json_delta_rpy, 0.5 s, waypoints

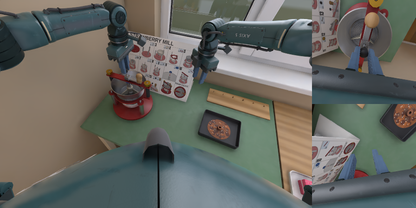R 577 -186 202, 0 0 -100, -91 -41 0, 38. L 580 139 247, 0 1 -100, -92 38 0, 19. Base. Head 1 53. Camera 104 1 623, 61 1 -79, 1 -100 0

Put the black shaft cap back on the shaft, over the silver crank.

{"right": {"position": {"x": 0.2, "y": 0.1, "z": -0.2}, "rotation": {"roll": -0.3, "pitch": 0.0, "yaw": 0.1}}, "left": {"position": {"x": -1.4, "y": -3.6, "z": -11.0}, "grip": 0.00}, "base": {"forward": -0.1, "left": -0.3, "turn_left": 0.0}, "head": {"pan": 0.0, "tilt": -0.1}}
